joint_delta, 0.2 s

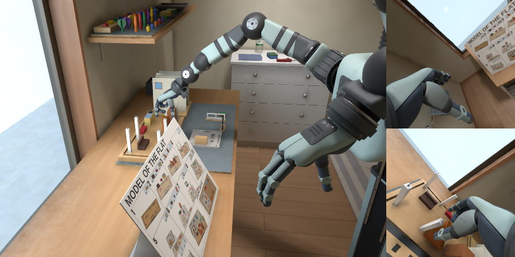R joints 125 36 0 75 5 -6 -25, 611 -472 914, 4 -1 -100, 96 -27 4, 41, tips 12 6 107, 14 75 108, 4 45 90, -8 34 55. L joints 156 -15 -66 114 -64 -20 -7, 434 357 1160, 0 0 -100, -100 0 0, 81, tips 13 10 103, 18 -89 104, 3 -89 105, -11 -90 102. Torso joints 726. Base. Camera 624 717 1458, -10 -88 -46, -99 11 -1

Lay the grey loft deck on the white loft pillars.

R500500500500500500500540t501483496i506515497m501542516r500500500 B500500500
